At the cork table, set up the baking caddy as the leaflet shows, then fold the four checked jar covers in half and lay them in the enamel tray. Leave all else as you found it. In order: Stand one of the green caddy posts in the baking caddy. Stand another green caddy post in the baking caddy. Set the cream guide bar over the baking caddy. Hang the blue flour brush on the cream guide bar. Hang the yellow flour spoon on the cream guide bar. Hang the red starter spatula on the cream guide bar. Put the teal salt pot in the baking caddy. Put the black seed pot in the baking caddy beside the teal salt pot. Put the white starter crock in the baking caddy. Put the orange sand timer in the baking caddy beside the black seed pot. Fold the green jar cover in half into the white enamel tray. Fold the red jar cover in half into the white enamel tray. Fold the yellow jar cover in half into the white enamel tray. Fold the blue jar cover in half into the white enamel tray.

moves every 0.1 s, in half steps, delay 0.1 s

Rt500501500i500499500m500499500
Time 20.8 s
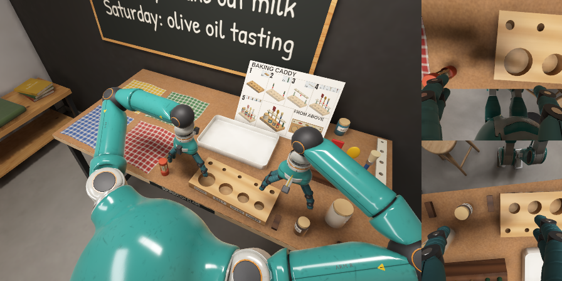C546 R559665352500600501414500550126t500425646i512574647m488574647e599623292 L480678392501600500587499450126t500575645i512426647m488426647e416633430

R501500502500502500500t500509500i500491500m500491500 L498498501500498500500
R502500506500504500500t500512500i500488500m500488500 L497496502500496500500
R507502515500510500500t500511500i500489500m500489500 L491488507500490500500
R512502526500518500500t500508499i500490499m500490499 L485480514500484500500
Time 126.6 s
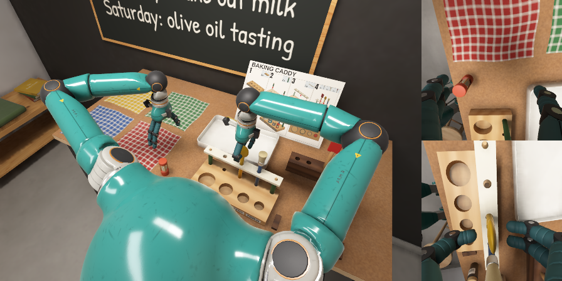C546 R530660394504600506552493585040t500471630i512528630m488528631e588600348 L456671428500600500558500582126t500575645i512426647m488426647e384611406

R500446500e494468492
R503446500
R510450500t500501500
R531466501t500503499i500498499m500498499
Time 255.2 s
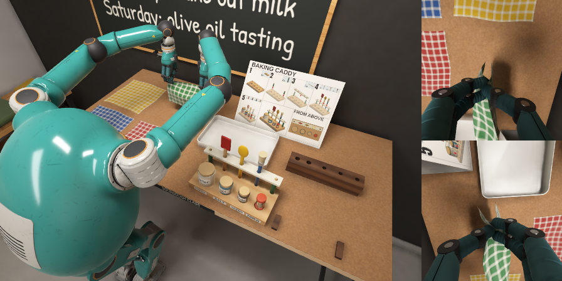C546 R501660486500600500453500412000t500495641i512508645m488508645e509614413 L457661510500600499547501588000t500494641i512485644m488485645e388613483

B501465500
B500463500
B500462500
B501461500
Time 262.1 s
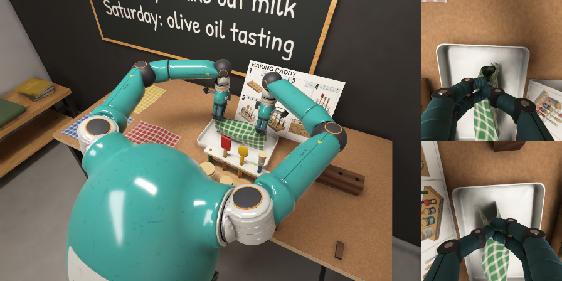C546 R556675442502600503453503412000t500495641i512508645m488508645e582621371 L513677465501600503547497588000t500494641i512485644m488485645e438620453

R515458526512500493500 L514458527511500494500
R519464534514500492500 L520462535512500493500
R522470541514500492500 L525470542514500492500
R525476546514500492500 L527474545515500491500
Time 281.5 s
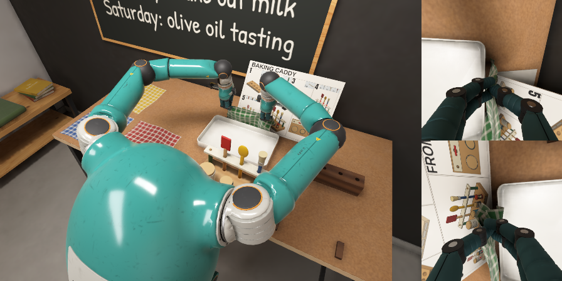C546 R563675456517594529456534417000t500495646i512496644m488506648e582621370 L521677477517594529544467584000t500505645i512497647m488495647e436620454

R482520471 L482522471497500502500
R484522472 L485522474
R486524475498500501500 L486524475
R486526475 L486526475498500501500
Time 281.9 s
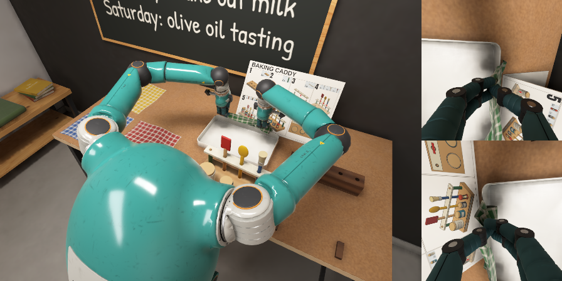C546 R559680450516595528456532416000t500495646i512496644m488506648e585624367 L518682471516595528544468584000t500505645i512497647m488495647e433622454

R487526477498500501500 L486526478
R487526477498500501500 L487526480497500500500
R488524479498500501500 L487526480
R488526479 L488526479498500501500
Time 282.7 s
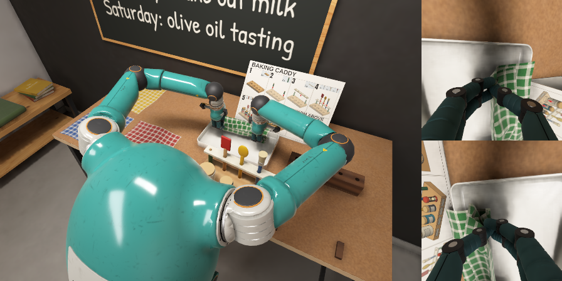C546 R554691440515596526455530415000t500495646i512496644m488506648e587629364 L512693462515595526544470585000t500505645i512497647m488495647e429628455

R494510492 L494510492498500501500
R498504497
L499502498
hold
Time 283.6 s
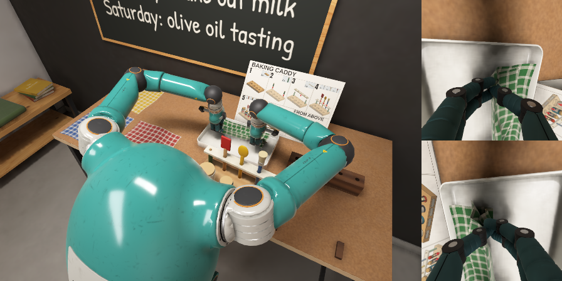C546 R553692439514596525455529415000t500495646i512496644m488506648e587628364 L511694461514596525545472585000t500505645i512497647m488495647e429627455

R507468512498500501500 L507466512497500500500
R506470511496500501500 L506472511496500501500
R507470512 L507470512
R508472514497500502500 L508470514497500502500
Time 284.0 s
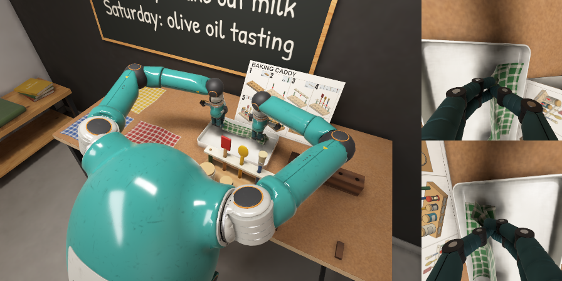C546 R554685442513596523455527415000t500495646i512496644m488506648e586624366 L513687463514596523545474585000t500505645i512497647m488495647e430623455

R508472514497500502500 L508472514
R511472517496500501500 L511472517497500502500
R511474517496500501500 L511472517495500504500
R512476519497500502500 L511476517
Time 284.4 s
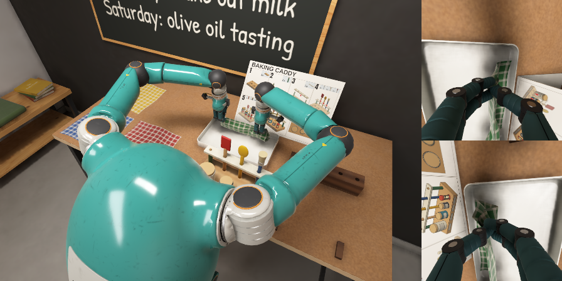C546 R556679445512597520455524414000t500495646i512496644m488506648e584622368 L515681466512597520545477586000t500505645i512497647m488495647e433621454

R512484519497500502500 L510484520497500502500
R513492520497500502500 L512492521
R513498523 L513496523498500501500
R513500523 L513500523
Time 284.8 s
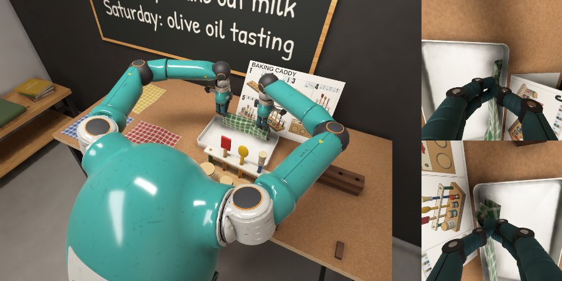C546 R559676449510598518454520413000t500495646i512496644m488506648e582621371 L517678471510598518546480587000t500505645i512497647m488495646e437620453

R509500515499500498500 L511500517498500501500
R507500509 L506500511
hold
R501500502500500500500
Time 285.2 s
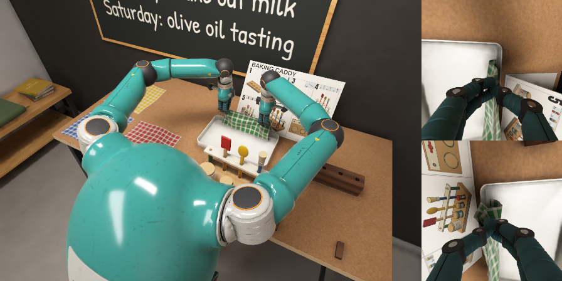C546 R561676452510598517455520413000t500495646i512496644m488506648e580622372 L519678474509598516546481587000t500505645i512497647m488495646e439620453

L500502500
hold
hold
hold
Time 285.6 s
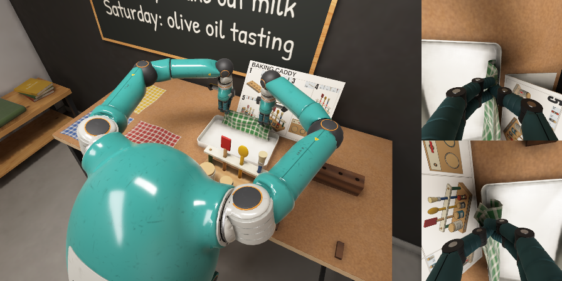C546 R561676452510598517455520413000t500495646i512496644m488506648e580622372 L519678474509598517546481587000t500505645i512497647m488495646e439621453

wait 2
R500504500 L500504500
R500510500 L500508500
R500514500 L500514500
R500516500 L500516500
R498518497 L499518498
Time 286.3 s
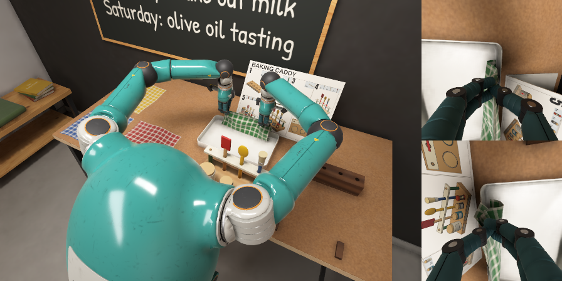C546 R561678452510598517454520413000t500495646i512496644m488506648e580623372 L519680474509598517546481587000t500505645i512497647m488495646e439622453

R497518492 L495516494
R493516488 L493516488502500499500
R489514483503500500500 L489514483
R490514480 L488514481502500499500
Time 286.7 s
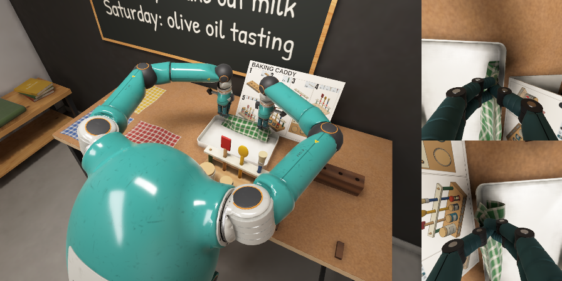C546 R559682450510598517454520413000t500495646i512496644m488506648e582625371 L518684472510598517546480587000t500505645i512497647m488495646e437623454

R491514482502500499500e512498486 L489514483503500498500
R489516483502500499500 L489518483
R489518483502500499500 L489520483502500499500
R491520482502500499500 L491520485
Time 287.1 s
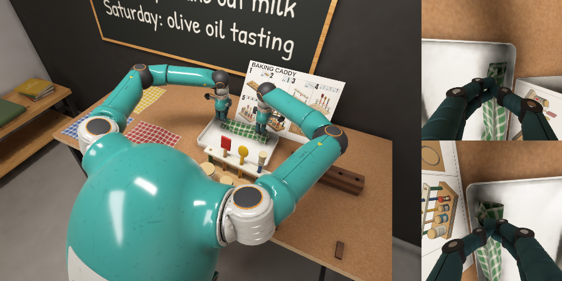C546 R557685447511597519455522414000t500495646i512496644m488506648e584625368 L516687468511598519546478586000t500505645i512497647m488495646e434625454

R491518485 L491518485502500499500
R493514488503500500500 L492514486
R495512491 L494512492502500499500
L496508495
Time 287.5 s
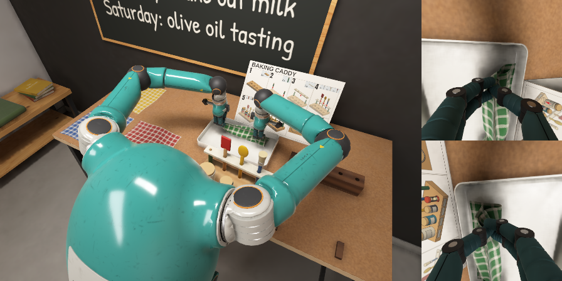C546 R556689444512597521455524414000t500495646i512496644m488506648e585627367 L514691465512597520545476586000t500505645i512497647m488495647e432627455

R499502498
hold
hold
R498504497 L499502498
R495508494 L498506494498500501500
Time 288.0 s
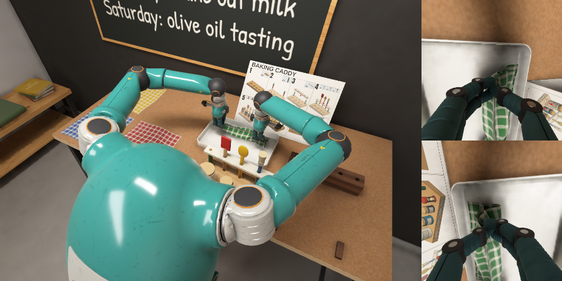C546 R555690443511597521455524414000t500495646i512496644m488506648e586627367 L514691465512597521545476586000t500505645i512497647m488495647e432627455

R494512489497500500500 L495512491497500502500
R493512488496500501500 L493516488497500502500
R492514486497500502500 L493518488497500502500
R492516486497500502500 L493516488497500502500
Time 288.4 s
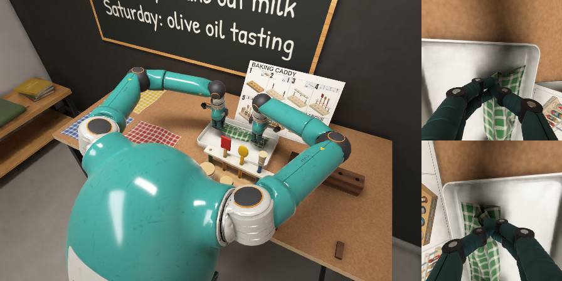C546 R553693440511598519455522414000t500495646i512496644m488506648e586629366 L512695462511598519546479586000t500505645i512497647m488495646e432628455

R493516485495500504500 L493514488494500502500
R492516486492500503500 L493514488492500503500
R493514488492500503500 L494514489494500505500e504500499
R494514489494500505500 L495514491494500505500
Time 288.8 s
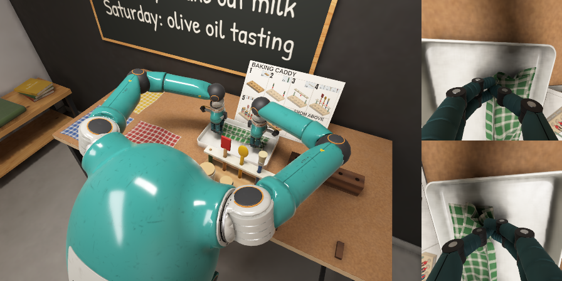C546 R552696437509599515454517413000t500495646i512496644m488506648e586630366 L511698460508599514546484587000t500505645i512497647m488496646e432629454

R494514489494500505500 L495512491492500503500
R494514489492500503500 L493514491492500503500
R494510492492500503500 L494510492494500505500
R495508494 L495508494495500504500
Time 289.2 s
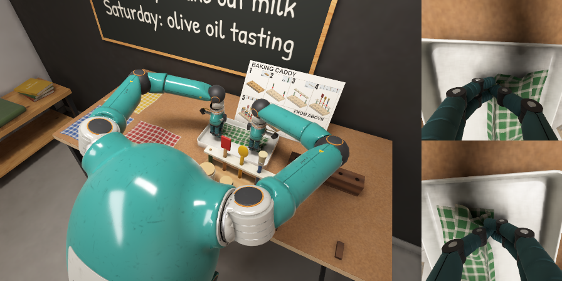C546 R550699435505599509454511412000t500495646i512496644m488506648e585632366 L510700457505599509547490588000t500505645i512498647m488496646e432631454

R499504496497500502500
hold
hold
hold
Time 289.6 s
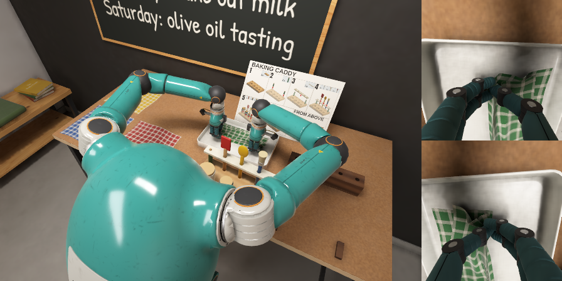C546 R550699434504600508454509412000t500495646i512496644m488506648e585632366 L509701457505600508547491588000t500505645i512498647m488496646e432631454

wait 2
R500494500 L500494500
R500486500 L499486498498500501500
R499474498498500501500 L498474497497500502500
R498464497497500502500 L498464497497500502500
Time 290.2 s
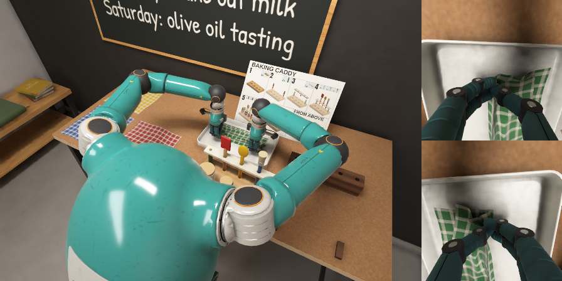C546 R550698435504600508454509412000t500495646i512496644m488506648e585632366 L509700457504600508547491588000t500505645i512498647m488496646e432630454

R498460497496500501500 L498460497496500501500
R499462496496500501500 L498462494496500501500
R498462497497500502500 L498462494497500502500
R498462497497502502500 L498464494
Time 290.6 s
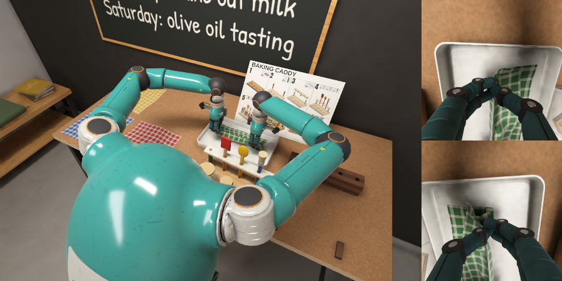C546 R550689433503600505454506412000t500495646i512496644m488506648e586627366 L508690456503600505547495588000t500505645i512498647m488496646e432625454

R500466497e500476500 L498464497498500501500
R499470496 L498468497
R495478494 L495480494
R494492489 L494492489
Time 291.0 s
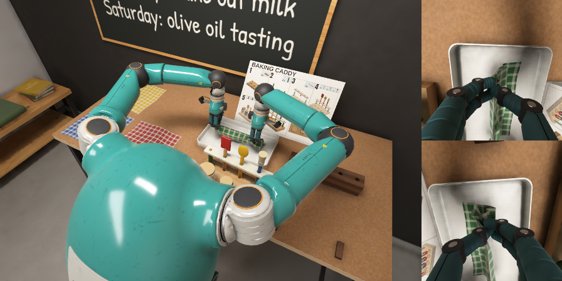C546 R549682433502600504453505412000t500495646i512496644m488506648e586623366 L508683455502600504547496588000t500505645i512498647m488496646e431622455

R492508486498498501500 L492508486498500501500
R491520485 L491520485
R489526483498500501500 L489526483498500501500
R491526482 L489526483497500502500
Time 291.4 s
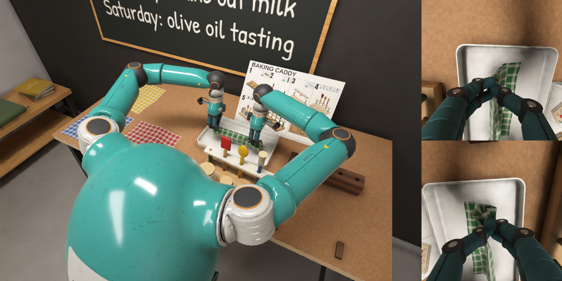C546 R547684429502600503454504411000t500495646i512496644m488506648e587625365 L506685452502600503547496588000t500505645i512498647m488496646e430624455

R492528483497500502500 L491528485
R493528488 L493528488498500501500
R494528489496500501500 L494530489496500501500
R495526491496500501500 L495528491
